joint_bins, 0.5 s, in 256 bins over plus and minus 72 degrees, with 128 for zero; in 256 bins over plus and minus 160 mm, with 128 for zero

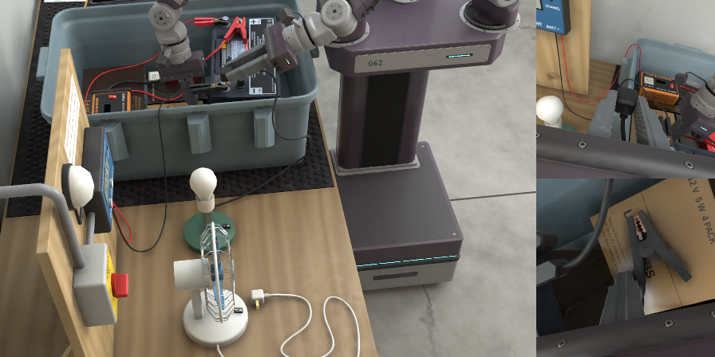R joints 94 52 94 19 47 81, 98 -559 744, 25 17 -95, -14 -97 -21, 0. L joints -66 47 78 103 22 64, 250 -465 973, 1 -89 -45, -100 -1 0, 25. Torso joints 566. Camera 1589 -517 2036, -69 6 -72, 11 99 -2

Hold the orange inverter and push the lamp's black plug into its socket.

127 134 115 126 135 132 0 128 128 128 128 128 128 0 128
